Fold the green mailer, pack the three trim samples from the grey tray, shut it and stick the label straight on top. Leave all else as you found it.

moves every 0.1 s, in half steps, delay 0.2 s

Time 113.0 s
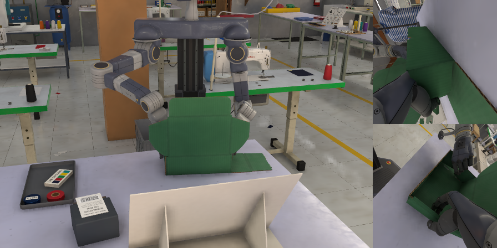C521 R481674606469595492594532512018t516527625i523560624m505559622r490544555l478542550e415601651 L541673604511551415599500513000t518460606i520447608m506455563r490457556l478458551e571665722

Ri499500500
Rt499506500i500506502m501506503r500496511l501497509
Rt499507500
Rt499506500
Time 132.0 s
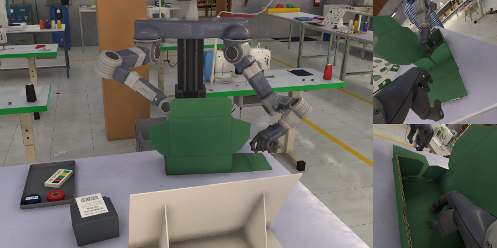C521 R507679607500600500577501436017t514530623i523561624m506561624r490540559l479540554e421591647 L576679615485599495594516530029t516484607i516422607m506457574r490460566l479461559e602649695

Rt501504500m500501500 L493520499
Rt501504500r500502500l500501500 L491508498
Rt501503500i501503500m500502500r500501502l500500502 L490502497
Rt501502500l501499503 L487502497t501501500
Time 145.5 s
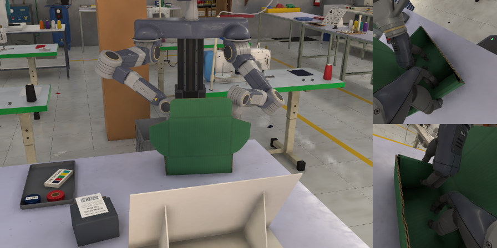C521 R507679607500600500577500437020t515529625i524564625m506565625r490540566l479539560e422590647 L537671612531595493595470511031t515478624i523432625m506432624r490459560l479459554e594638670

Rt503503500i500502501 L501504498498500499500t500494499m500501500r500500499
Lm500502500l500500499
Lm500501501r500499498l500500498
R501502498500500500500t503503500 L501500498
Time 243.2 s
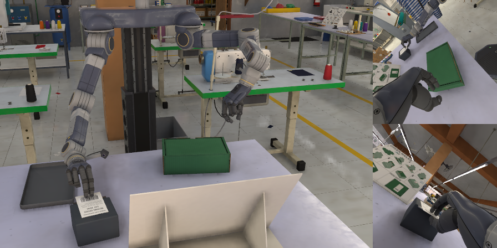C521 R424663518528564429523423440008t516537623i523560625m506560625r490540565l479539559e392629643 L546637617513599505592486537020t515471624i523436625m506436625r490460566l479461560e568573697

Rt500507498i500496499m500495498r500500497l501501498
Rt500505498l501501498
Rr500500497l500500498
Rt500506498m499494498l500500498
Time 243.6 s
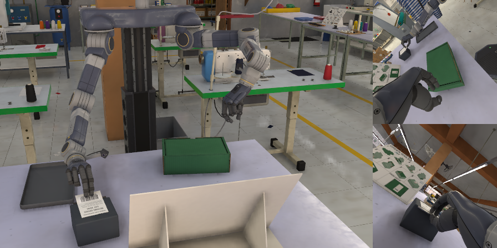C521 R424663518528564428523423440001t516542622i523558624m507558624r490541561l479540555e392629643 L546637617513599505592486537020t515471624i523436625m506436625r490460566l479461560e568573697

R500498503r500501497l500500498
R499490504l500501498
R498480506t501506498i499497499
R496474507t501506498i499496499r499501499l500501499
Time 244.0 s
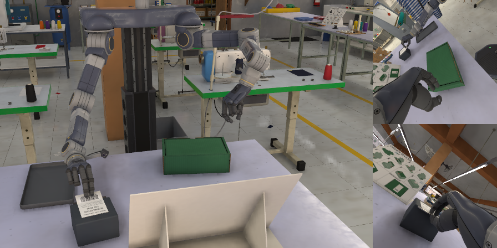C521 R424662518528564428523423440000t515542622i523557624m506557624r490541558l479540553e392629643 L546637617513599505592486537020t515471624i523436625m506436625r490460566l479461560e568573697

R495466509500498500500l500501499
R493442515r500501499
R492418519i500496499r500501499
R496414523
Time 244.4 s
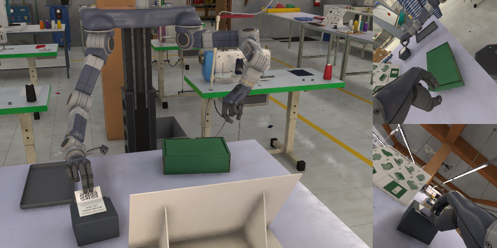C521 R424654519528564429523423440000t516544622i523556624m506555623r490542556l478542551e385630645 L546637617513599505592486537020t515471624i523436625m506436625r490460566l479461560e568573697

R503420528t501506498
R516436540500502500500
R535452552500506500500
R559472570500508500500m500496499
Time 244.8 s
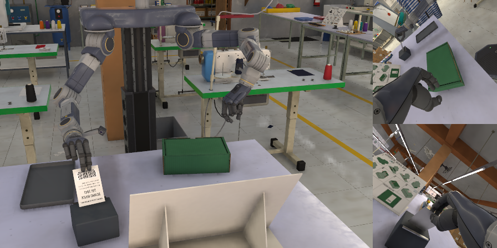C521 R423639524528564429523423440000t516544622i523555624m506555623r490543556l478542551e371625648 L546637617513599505592486537020t515471624i523436625m506436625r490460566l479461560e568573697

R574488583500508500500
R582496586500508500500
R582498586500508500500t501507498i499495499e546552536
R582500586500510500500e550546534
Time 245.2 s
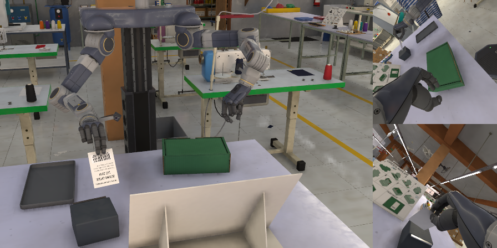C521 R437634539524565427519424438000t516544622i524556624m506555624r490543556l478542551e373633656 L546637617513599505592486537020t515471624i523436625m506436625r490460566l479461560e568573697

R582500586500510500500e554540529
R582500586500510500500e555534525
R582500586500508500500t501508497i499495498m500495498e553526518
R583500587500508500500e552518509
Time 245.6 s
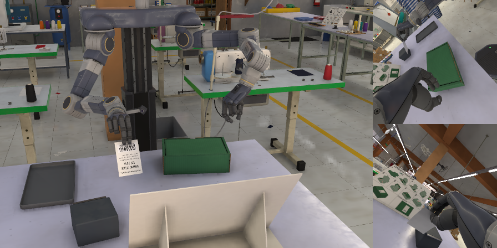C521 R457635560517565426514424437000t516543623i523555625m506555624r490543556l478542551e384642663 L546637617513599505592486537020t515471624i523436625m506436625r490460566l479461560e568573697

R582500586500510500500e551510498
R582500586500510500500e551502488
R580500585500510500500e556496479
R580502585500510500500e563492474
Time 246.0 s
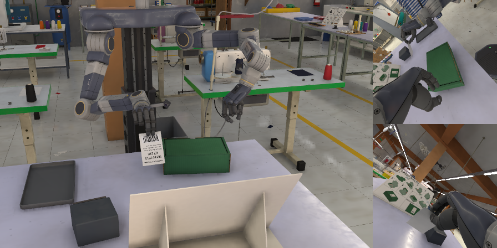C521 R473635577513565425510424436000t516543623i523555625m506554624r490543556l478542551e395645664 L546637617513599505592486537020t515471624i523436625m506436625r490460566l479461560e568573697

R580500585500510500500e571488471
R579500586500510500500e581482471
R581500588500508500500e590476479
R582500586500508500500e598472488
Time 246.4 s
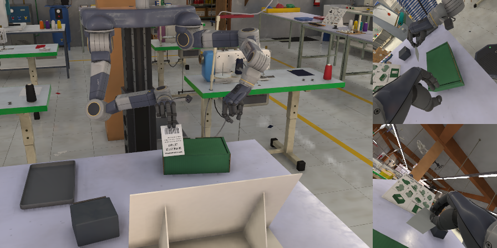C521 R490635595507564424506423436000t516543623i523555625m506554624r490543556l478542551e411643659 L546637617513599505592486537020t515471624i523436625m506436625r490460566l479461560e568573697

R576500581500508500500
R545500553
R513498519502502501500
hold
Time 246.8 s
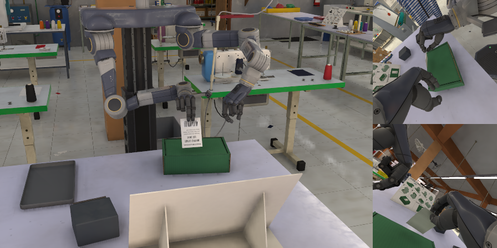C521 R507635613503564423502423436000t516543623i523555625m506554624r490543556l478542551e429638658 L547637617513599505592486537020t515471624i523436625m506436625r490460566l479461560e568573697

R494498501
R494502501 L493500499
R489512491 L469508490
R483524483 L444516480
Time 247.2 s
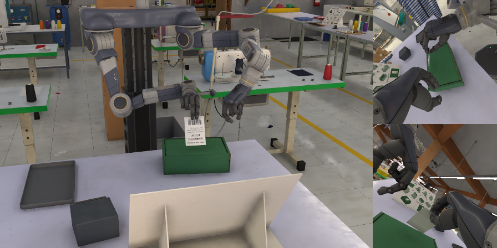C521 R507635614502565424502424435000t516543623i523555625m506554624r490543556l478542551e429638658 L546637617513599505592486537020t515471624i523436625m506436625r490460566l479461560e568573697

R483528489 L428520474
R490528502 L426520473e475508464
R496526517 L428518474e472504461
R498526527 L434516476
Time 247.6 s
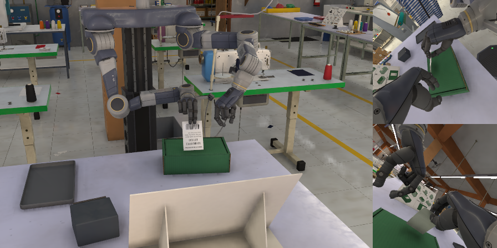C521 R505640611502565424502424435000t516543623i523555625m506554624r490543556l478542551e426640659 L535641612513599505592486537020t515471624i523436625m506436625r490460566l479461560e564576690

R497528529 L459510487
R497528526i499494498 L484502497
R499532523
R499532520
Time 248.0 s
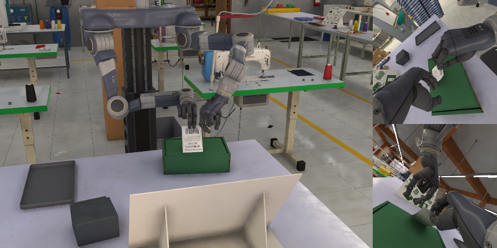C521 R505647617502564424502424436000t516543623i523555625m506554624r490543556l478542551e425642662 L524644607513599505592486537020t515471624i523436625m506436625r490460566l479461560e560577685

R496528515
R497524510t500507498i499496498m500497499
R498520509t500502499i500499499m500499499
R498516506t500499500i500501500m500501500
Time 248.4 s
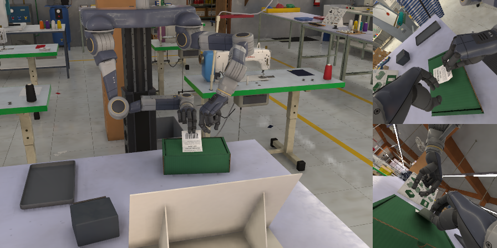C521 R505653620502564424502424436000t516543623i524555625m506554624r490543556l478542551e425643665 L524644608513599505592486537020t515471624i523436625m506436625r490460566l479461560e560577685

R497508503t500498500i500502500m500502500
Rt500498500
hold
Rt500497500i500502500m500503500
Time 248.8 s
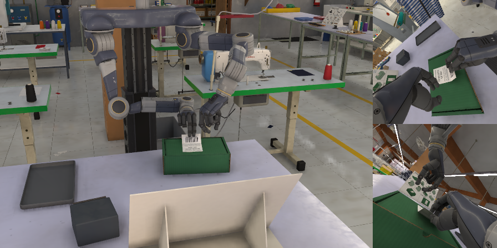C521 R505656621502564424502424436000t516542623i524556625m506556624r490543556l478542551e425643665 L524644608513599505592486537020t515471624i523436625m506436625r490460566l479461560e560577685

Rt500497500m500502500
Rt500497500
hold
hold
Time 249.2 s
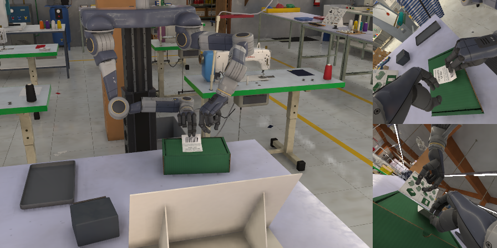C521 R505656621502565424502424435005t516539623i524558624m507559625r490543556l478542551e425643665 L524644608513599505592486537020t515471624i523436625m506436625r490460566l479461560e560577685

hold
hold
hold
R494500501 L496498502
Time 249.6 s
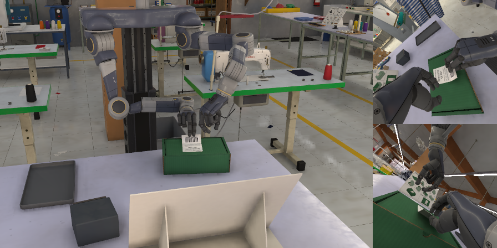C521 R505656620502565424502424435006t516538623i524558624m507559625r490543556l478542551e425643665 L524644608513599505592486537020t515471624i523436625m506436625r490460566l479461560e560577685

Rt500501500
R496498502
hold
hold
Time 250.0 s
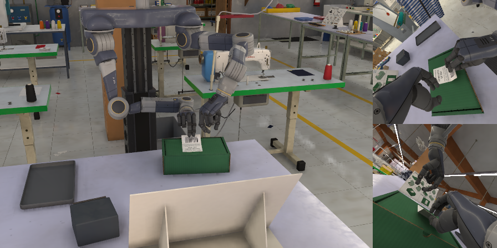C521 R505656620502565424502424435005t517538623i524558624m507559625r490543556l478542551e425643665 L524644608513599505592486537020t515471624i523436625m506436625r490460566l479461560e560577685

hold
Rt499500501 L483510496
L468522492
Rt499500500 L462528489
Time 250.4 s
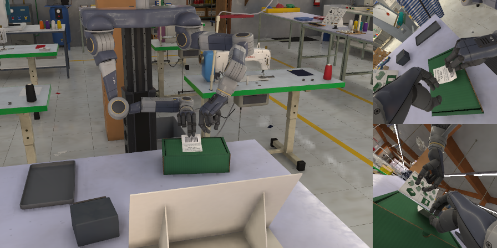C521 R505656621502565424502424435005t516539623i524558624m507559625r490543556l478542551e425643665 L523644607513599505592486537020t515471624i523436625m506436625r490460566l479461560e560577685

L463528488
L462528489e476510475
L464528491
L464528491
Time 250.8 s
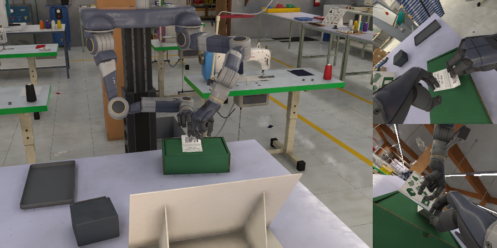C521 R505656620502565424502424435005t516539623i524558624m507559625r490543556l478542551e425643665 L515651604513599505592486537020t515471624i523436625m506436625r490460566l479461560e556581680

L466528490
Rt498500500 L478518495
L491510498
L499506502
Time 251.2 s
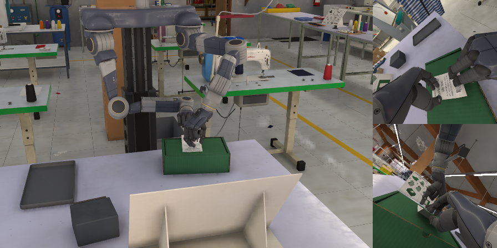C521 R505656620502565424502424435005t516539623i524558624m507559625r490543556l478542551e425643665 L509657602513599505592486537020t515471624i523436625m506436625r490460566l479461560e552584677

R497500503t499497500i500503500m500502500r500499501l500499501 L497506503
R495500512t499494501i500503501m500503501r500499502 L497506503
R496498520t499490501i500505501m500505501r500498506l501498505 L497506503
R496498523t499490501r500499505l501499504
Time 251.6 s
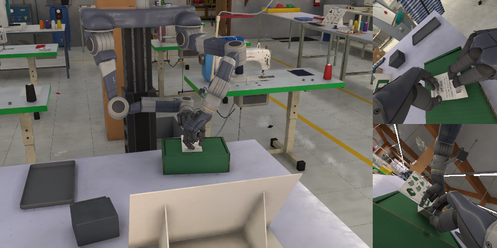C521 R504657622502565424502424435011t515535623i524561625m507561625r490542557l478541552e425643666 L509659602513599505592486537020t515471624i523436625m506436625r490460566l479461560e552585677

R494496523t499491501i500503500m500504500l501498504
R485492521500496500500t499493501i500502500m500502500r500500502l501498503 L499500502
R476488516500492500500t500495500i500502500m500502500r500500502l501499503e466512503 Li501499501
R468486510498490499500r500500502l500500502e455514504
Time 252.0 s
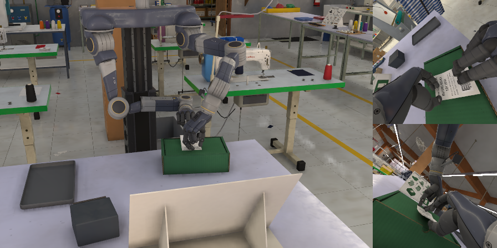C521 R503656626503565424502424435025t514525625i524565625m507565625r490541562l479538557e423644667 L509659602513599505592486537020t515471624i523437625m506436625r490460566l479461560e552585677

R462484505500490500500r500500502e447516513 Li501498501
R449476496500490500500t499500500r500500502l500501501e428522534
R438470487500488500500t500503500e413530573
R437468484500488500500t500504500e422532622 Li500497500
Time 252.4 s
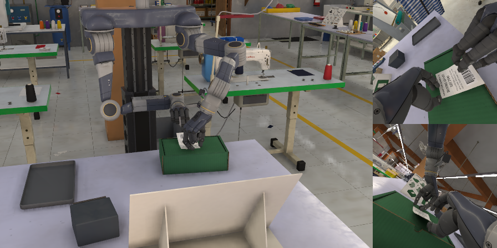C521 R493651626510565424508424436028t515523624i524566625m507566625r490541565l479539559e411648671 L509659602513599505592486537019t515471624i524437625m506436625r490460566l479461560e552585677

R443466484498488499500
R455472486498492499500t500502500e483504655
R477486494 Li500497501
hold
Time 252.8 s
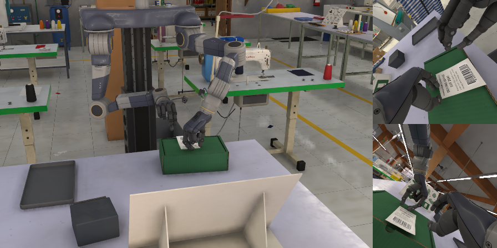C521 R483645623515565426512424436024t515527624i524566625m507566625r490541566l479539559e399653702 L509659602513599505592486537020t515471624i524435625m506436625r490460566l479461560e551585677

hold
hold
hold
R525510526 L499492502
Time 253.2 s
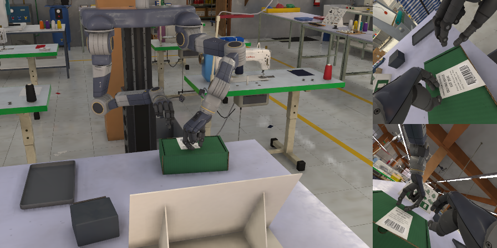C521 R483645623515565425512424437024t515527624i524566625m507566625r490541566l479539559e399652705 L509659602513599505592486537020t515471624i524436625m506436625r490460566l479461560e551585677

R548522548500504500500 L503482503
R553528549499506502500 L520470501500496500500i499500500
R551528542 L537464502500494500500i500501500
R544530529500502500500 L555462506500494500500e520474517
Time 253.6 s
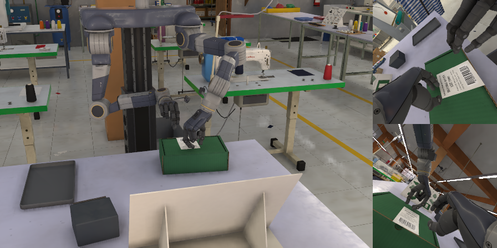C521 R491649630514564424511423437024t515527624i524566625m507566625r490541566l479539559e403651681 L510655602513599505591486538021t515471624i524434626m506436625r490460566l479461560e553584678

R535532514 L559462510500492500500
R532536503 L539474506
R528536500 L512490502
R515524497
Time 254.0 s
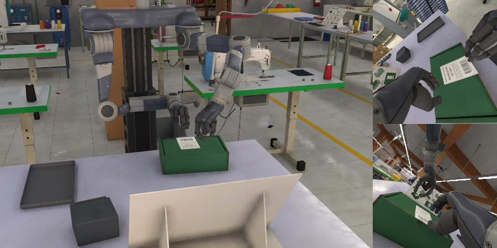C521 R500657634513564424511423437024t515527624i524566625m507566625r490541566l479539559e413649673 L521648603512599506589486543020t515471624i524435626m506436625r490460566l479461560e557579682

hold
hold
L496498505
R499498504
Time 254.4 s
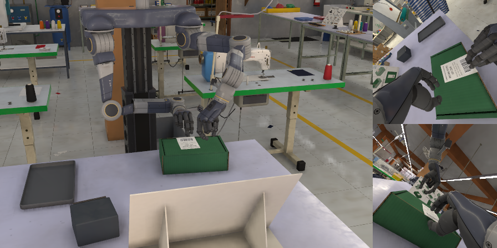C521 R502660633513564424511423437024t515527624i524566625m507566625r490541566l479539559e415648672 L521649603512599506589486543020t515471624i524435626m506436625r490460566l479461560e557579682

hold
hold
hold
R499500494
R502500491
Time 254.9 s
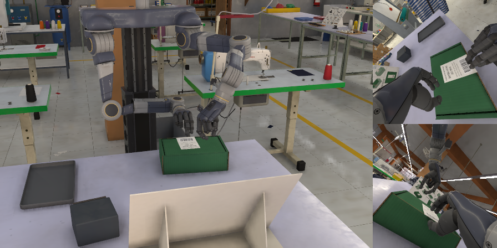C521 R502660633513564424511423437024t515527624i524566625m507566625r490541566l479539559e416648672 L521648603513599506589486543020t515471624i524435626m506436625r490460566l479461560e557579682

R502500488
R502498491
R499496494
R498494496
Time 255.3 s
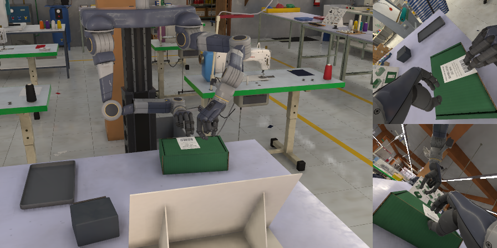C521 R503660631513564424511423437024t515527624i524566625m507566625r490541566l479539559e416648671 L521648603512599506589486543020t515471624i524435626m506436625r490460566l479461560e557579682

R497492497
R497490497
R498488496
R498486496
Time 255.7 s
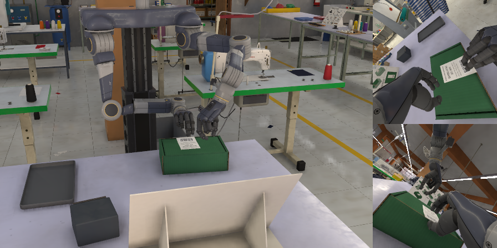C521 R503659630513564424511423437024t515527624i524566625m507566625r490541566l479539559e416647670 L521648603512599506589486543020t515471624i524435626m506436625r490460566l479461560e557579682

R499488494
R499490492
R499492489
R499496489
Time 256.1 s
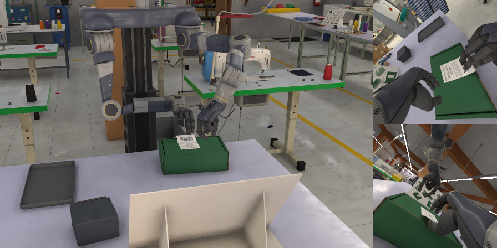C521 R503656629513564424511423437024t515527624i524566625m507566625r490541566l479539559e416647670 L521648603512599506589486543020t515471624i524435626m506436625r490460566l479461560e557579682

R499498494
hold
hold
R493500502t500503500i500498500m500498500 L500508518
